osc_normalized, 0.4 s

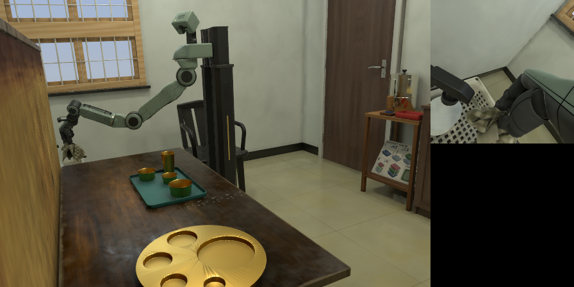R 784 -272 709, -1 1 -100, 44 -90 -1, 0, tips 11 43 148, 31 57 149, 9 65 150, -13 52 68. Base. Camera 719 1914 1185, -37 -89 -25, -92 40 -5

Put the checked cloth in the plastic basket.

[0.006, -0.016, -0.332, 0.002, 0.003, -0.006, 1.00, -0.002, 0.006, 0.001, 0.000, 0.000, 0.000, 0.000, 0.000, 0.000, 0.000, 0.000, 0.000, 0.000, 0.000, 0.000]
